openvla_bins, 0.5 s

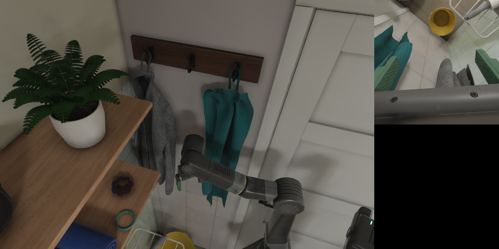R 22 240 1080, 0 71 70, -90 30 -31, 110. Camera 2275, 0 -71 -70

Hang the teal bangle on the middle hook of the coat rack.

128 102 103 128 128 128 255
